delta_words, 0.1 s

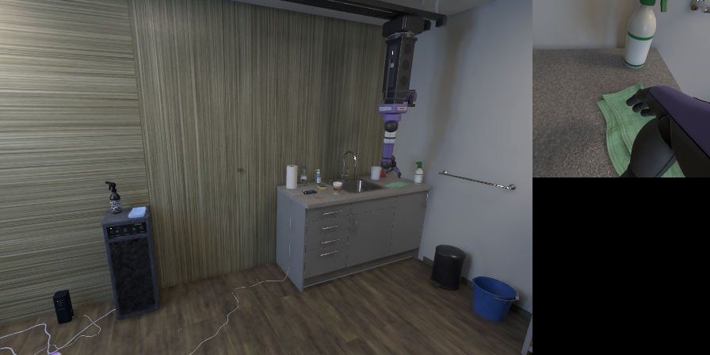R 1392 667 2808, -16 87 47, 96 24 -12, 93, tips 15 -22 116, 21 116 112, 4 117 116, -13 117 112, -29 112 90. Base. Camera 772, 0 24 97, 100 0 0

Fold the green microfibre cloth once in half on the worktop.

R left 8 down 2 near 2 tipnear 3 ccw 9 tipright 3t500500500m500500500r500500500l501500500 B500500500
